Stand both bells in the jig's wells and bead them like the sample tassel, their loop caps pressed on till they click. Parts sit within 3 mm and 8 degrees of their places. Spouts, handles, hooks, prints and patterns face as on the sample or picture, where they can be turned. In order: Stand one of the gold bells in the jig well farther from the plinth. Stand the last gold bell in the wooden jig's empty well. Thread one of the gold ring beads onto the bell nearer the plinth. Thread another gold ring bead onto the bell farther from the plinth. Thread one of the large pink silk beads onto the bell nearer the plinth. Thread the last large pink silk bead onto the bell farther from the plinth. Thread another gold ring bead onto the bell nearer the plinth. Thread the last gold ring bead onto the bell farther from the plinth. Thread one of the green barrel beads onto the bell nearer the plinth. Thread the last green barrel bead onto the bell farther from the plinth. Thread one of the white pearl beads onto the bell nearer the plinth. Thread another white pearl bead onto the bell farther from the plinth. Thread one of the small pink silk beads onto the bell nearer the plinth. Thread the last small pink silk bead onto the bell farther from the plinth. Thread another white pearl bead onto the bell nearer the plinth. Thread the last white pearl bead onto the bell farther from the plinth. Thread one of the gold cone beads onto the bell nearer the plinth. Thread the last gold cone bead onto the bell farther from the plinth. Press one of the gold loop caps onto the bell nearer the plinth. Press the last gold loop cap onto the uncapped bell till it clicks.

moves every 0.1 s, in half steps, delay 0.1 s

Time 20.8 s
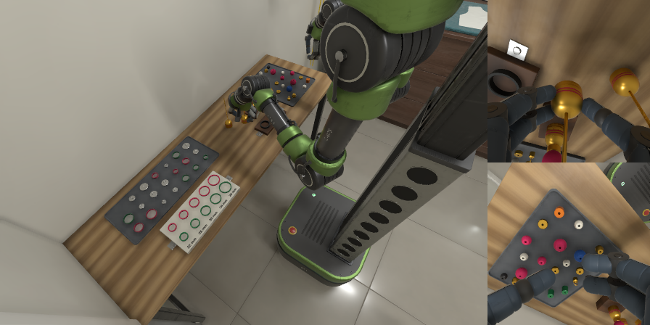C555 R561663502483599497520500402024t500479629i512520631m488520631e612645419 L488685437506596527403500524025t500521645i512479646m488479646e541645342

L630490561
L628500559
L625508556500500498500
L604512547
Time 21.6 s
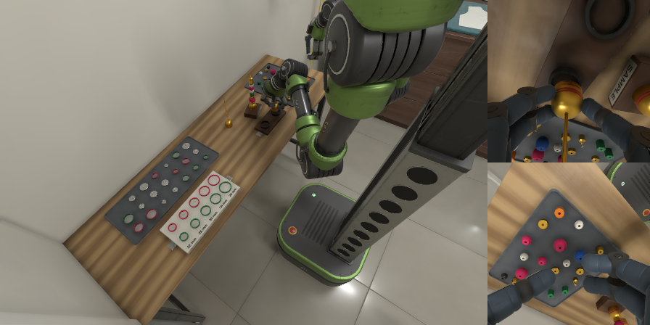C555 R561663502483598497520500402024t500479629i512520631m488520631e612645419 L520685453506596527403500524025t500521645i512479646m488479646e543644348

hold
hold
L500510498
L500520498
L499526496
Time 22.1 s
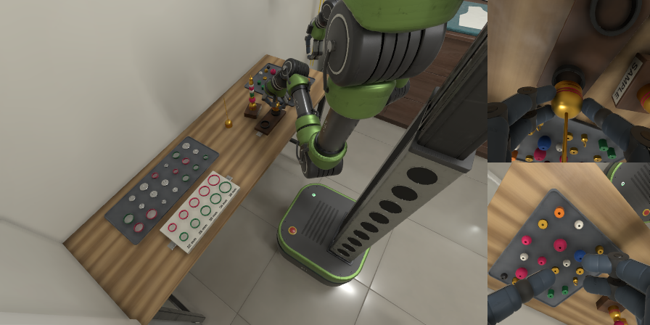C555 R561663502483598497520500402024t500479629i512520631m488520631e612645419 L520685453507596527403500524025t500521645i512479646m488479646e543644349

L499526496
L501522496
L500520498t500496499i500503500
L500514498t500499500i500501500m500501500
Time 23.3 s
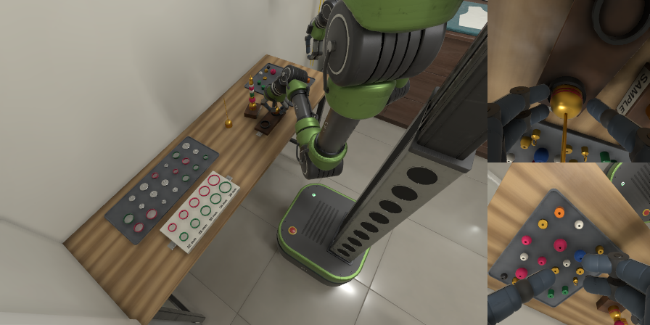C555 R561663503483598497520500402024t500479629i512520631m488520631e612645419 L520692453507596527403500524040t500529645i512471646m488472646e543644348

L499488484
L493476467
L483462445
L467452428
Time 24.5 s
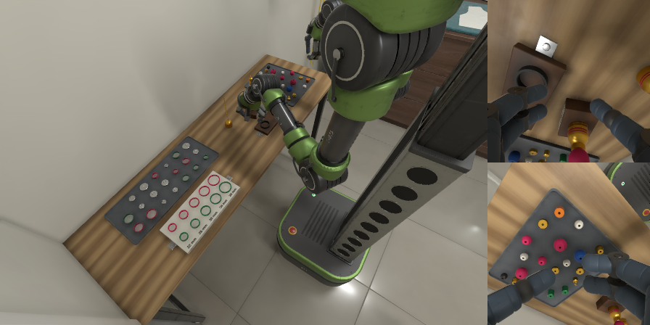C555 R561663502483598497520500402024t500479629i512520631m488520631e612645419 L492685435508596527403501524044t500531645i512470646m488470646e542645340

L366512474
L377518486
L412524506
L450526522
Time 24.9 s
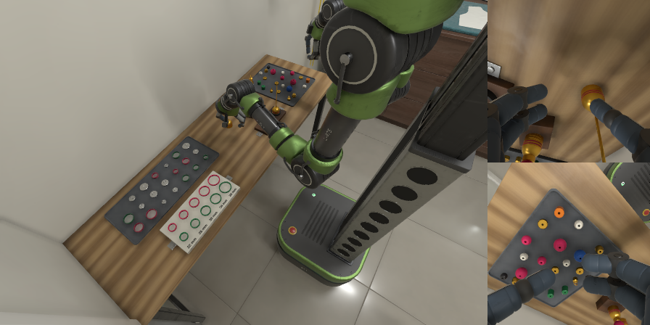C555 R561663502483598497520500402024t500479629i512520631m488520631e612645419 L471687431508596527403501524044t500531645i512470646m488470646e537644345

L480520523
hold
hold
hold
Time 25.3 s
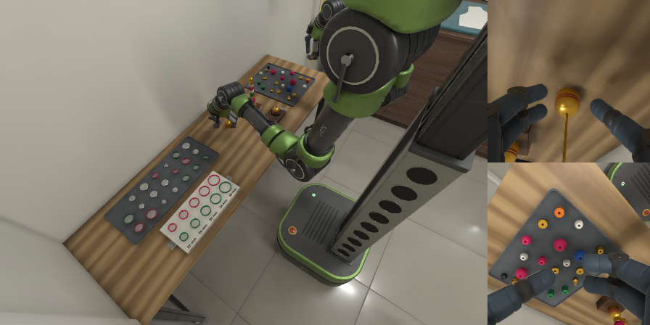C555 R561663502483598497520500402024t500479629i512520631m488520631e612645419 L465690434507596527403501524044t500531645i512470646m488470646e533644349

hold
hold
L504508513
L508518526
L510526536
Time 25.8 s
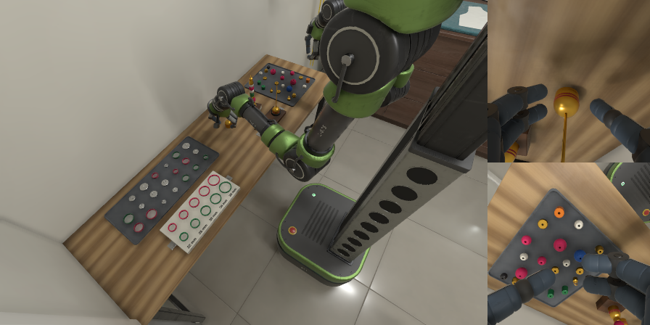C555 R561663502483598497520500402024t500479629i512520631m488520631e612645419 L465691435507596527403500524044t500531645i512470646m488470646e533644349

L511528534t500496500i500504500m500504500
L508522526t500488500i500512500m500512500
L504514513
Lt500499500i500501500m500501500
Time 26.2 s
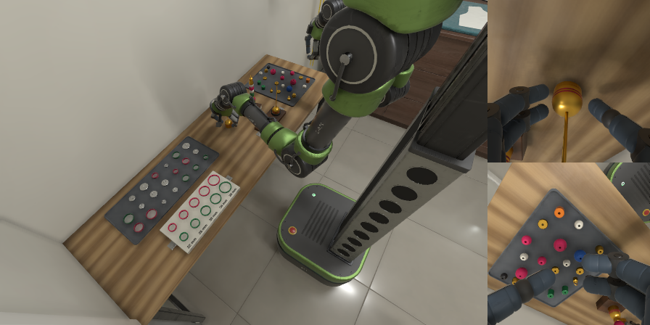C555 R561663502483598497520500402024t500479629i512520631m488520631e612645419 L466695440507596527403500524036t500527645i512473646m488474647e532643352

L502504500t500496499i500503499m500503499
Lt500494498i500504499m500504499
Lm500506499
L500500498i500505499
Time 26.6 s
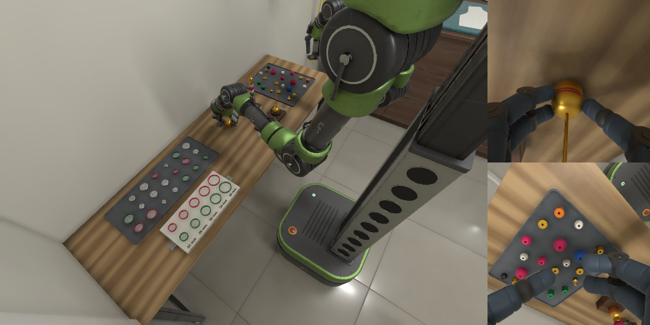C555 R561663502483598497520500402024t500479629i512520631m488520631e612645419 L466696441507596527403500524026t500522645i512479646m488479646e532643353

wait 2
R489510494500500498500 L511480496
R475522490501498496500 L525462494
R452542482501496494500 L560446489
R433560475504496490500 L596442485
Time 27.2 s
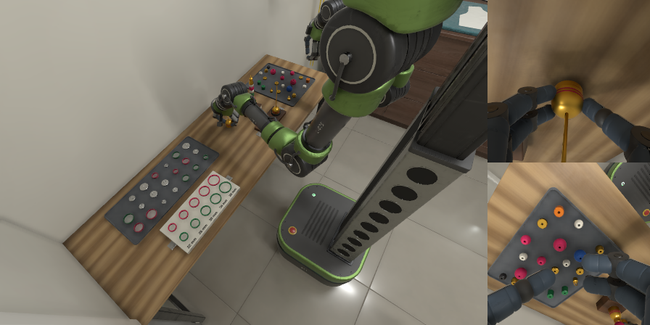C555 R560664502484599497520500402024t500479629i512520631m488520631e612645419 L467694441507596527403500524025t500521645i512479646m488480647e532643352

R418572469504494488500 L625446480
R410580467504494488500 L641454478
R406582465504492488500 L646470477500500500500
R406584467504494488500 L644486476
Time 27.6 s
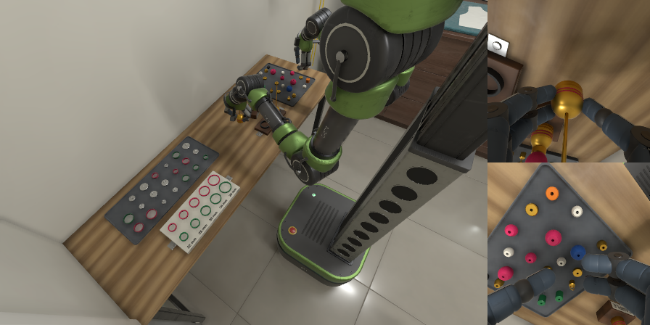C555 R549674498490599498523500403024t500479629i512520631m488520631e613645421 L483686438506596527403500524025t500521645i512479646m488480647e539645345

R408582467504494488500 L623500479500500500500
R412578468504494488500 L596508483
R427564472504494490500 L560510489
R445550479501496492500
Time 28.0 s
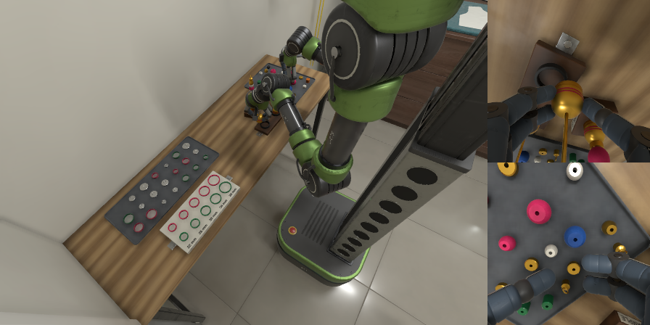C555 R535687494496600499526500403024t500479629i512520631m488520631e609645426 L503685435506596527403499523025t500521645i512479646m488480647e544645335

R466530486 L513502496
R483514493500498498500
hold
hold
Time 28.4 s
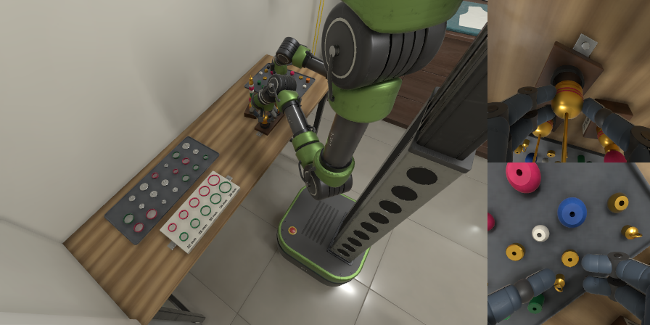C555 R528693491500600500528500404024t500479629i512520631m488520631e605645428 L507685435506596527403500524025t500521645i512479646m488480647e545645334

hold
L500510498
L500520498
L502526498
L502524498
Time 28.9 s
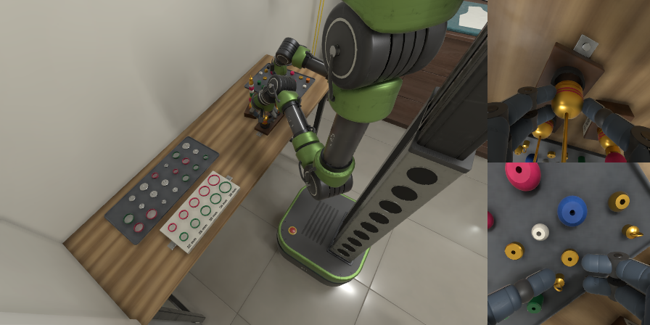C555 R527693491500600500528500404024t500479629i512520631m488520631e605645428 L507687434506596527403500524025t500521645i512479646m488480647e545645333

L502522498
L500520498t500496499i500503499m500504499
L500514500t500499500i500501500m500501500
L500510500t500501500i500499500m500499500
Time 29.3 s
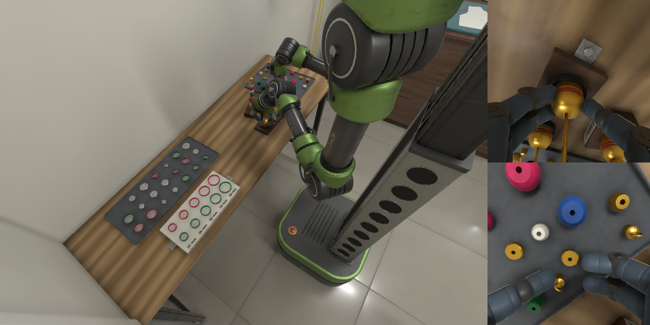C555 R528693491500600500528500404024t500479629i512520631m488520631e605645428 L507690434506596527403500524025t500521645i512479646m488480647e545645333

Lt500502500i500498500m500498500
Lt500503500i500496500m500496500
Lt500504500i500495501m500495500
Lt500507500i500490501m500493500
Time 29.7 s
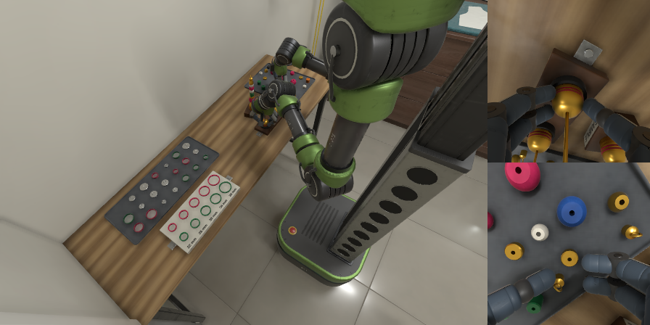C555 R528693491500600500528500404024t500479629i512520631m488520631e605645428 L507691435506596527403500524029t500524645i512478645m488478647e545645333

Lm500494500
hold
R503500496 L501496496t500502500i500499500
R502510498500494500500 L499488484
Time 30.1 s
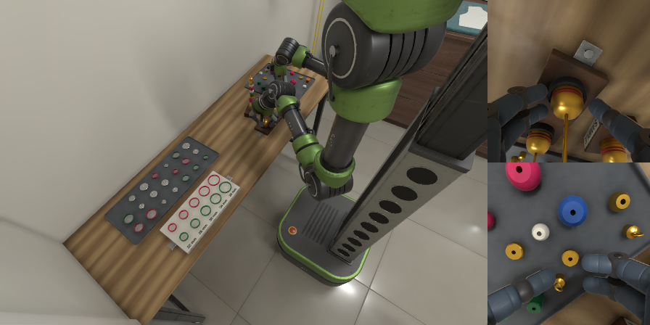C555 R527693491500600500528500404024t500479629i512520631m488520631e605645428 L507692435506596527403500524043t500530645i512469646m488471647e545645333

R500522498500488500500 L495478469
R500534500500486500500 L488464447
R500540500500486500500 L483452428t500505500i500496500m500496500
R502538500 L478446411t500513500i500488500m500487500
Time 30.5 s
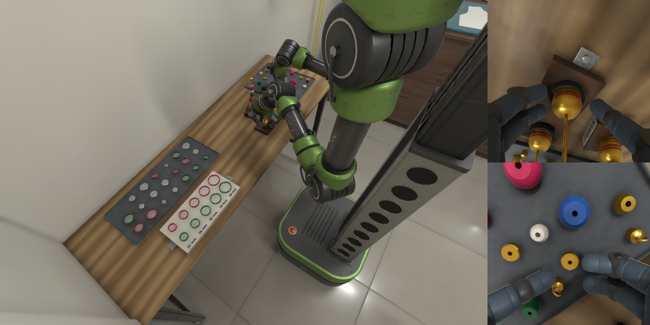C555 R527696491500600500532500405024t500479629i512520631m488520631e605645428 L506689431506596527403500524044t500531645i512470646m488470647e546645330

R502532500t500504500i500495500m500495500 L472446398t500514500i500487500m500487500
R502520498t500505500 L469450390t500510500m500490500
Rt500505500i500495500m500495500 L466454383
R500504498t500505500i500495500m500495500 L464458383
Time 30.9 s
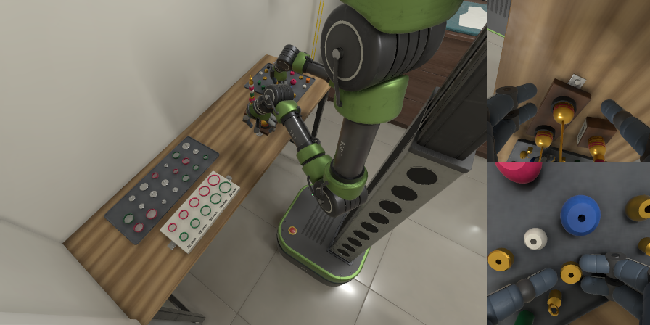C555 R528702491500600500536499407018t500482629i512517631m488517631e606645428 L502681417506596527403500524068t500544645i512458647m488458647e551644321

Rt500505501i500495500m500495500 L465460387
Rt500500501i500499499m500499499 L471466406
R502504498500500500500t500502498i500498498m500498498 L479474428
L487484455
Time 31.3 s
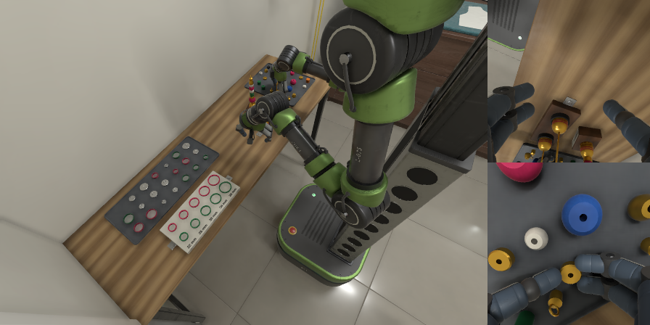C555 R527702492500600500536500407013t500485630i512514632m488515632e605645428 L497675400507596527403500524071t500545645i512457646m488457647e561641314

hold
hold
hold
hold
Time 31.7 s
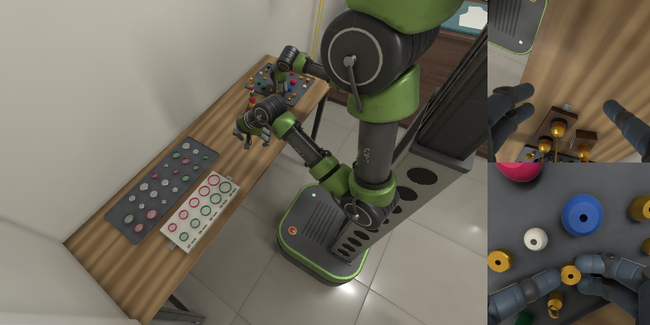C555 R527702492500600500536500407013t500485628i512514631m488515631e606645428 L495673394506596527403500524071t500545645i512457646m488457647e565640313

R502494498
R501484496
R501464494
R498440488500498500500
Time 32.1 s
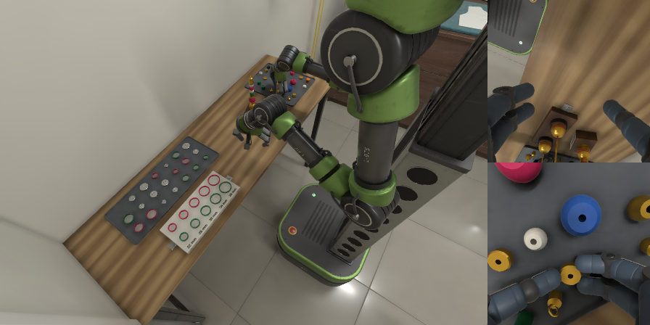C555 R528701491500600500536500407013t500484628i512514631m488515631e606645428 L495673394506596527403500524071t500545645i512457646m488457647e565640313

R492414472500492500500
R487394455500486500500
R481382440500482500500
R479376430500480500500
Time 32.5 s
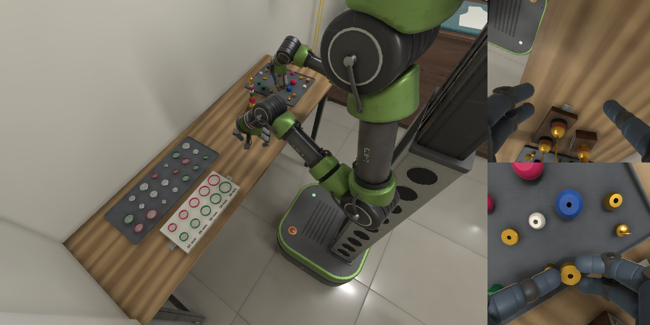C555 R526688487500600500540500408013t500484628i512514631m488515631e606645427 L495673394506596527403500524071t500545645i512457646m488457647e565640313

R477374427500480500500
R478374425500480500500
R476378423498478500500
R475382419498478500500
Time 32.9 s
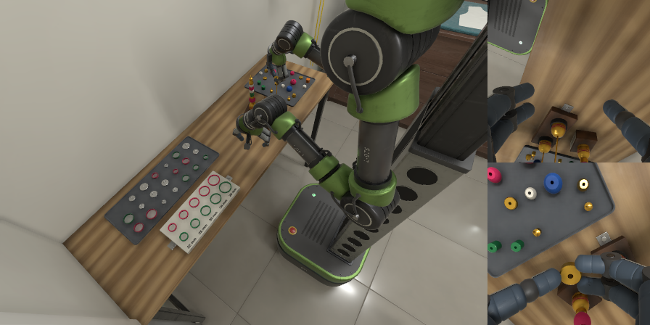C555 R522669477500600501549501413013t500484628i512514631m488515631e604645428 L495673394506596527403500524071t500545645i512457646m488457647e565640313

R470392408498476500500
R468406398498476500500
R462432384498476500500
R459458374498476500500
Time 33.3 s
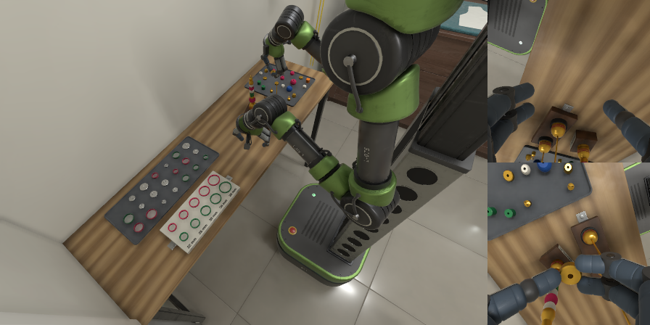C555 R517653463500600501560501420013t500484628i512514631m488515631e598645429 L495673394506596527403500524071t500545645i512457646m488457647e565640313

R456486369498478500500
R458506372498480500500
R465514389498482500500
R473516415500486502500
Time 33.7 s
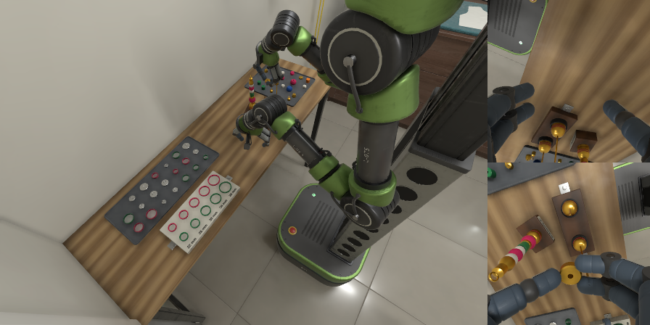C555 R510651444500600500569500427013t500484628i512514631m488515631e593644427 L495673394506596527403500524071t500545645i512457646m488457647e565640313

R484510447t500501500
R494506473
hold
hold
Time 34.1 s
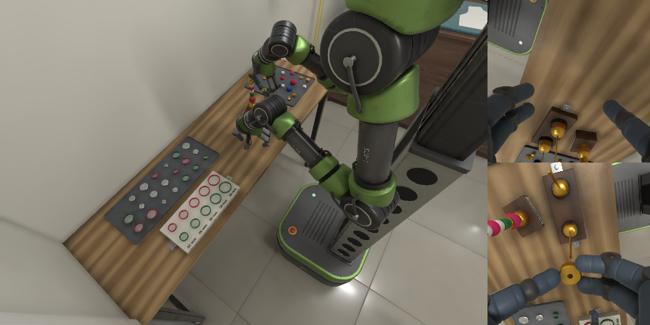C555 R507652435500600500572501431013t500484629i512514630m488514631e592644426 L495673394506596527403500524071t500545645i512457646m488457647e565640313

hold
R504506501503500507500
R506512501506500513500
R506522501508500515500
R506528501506500515500
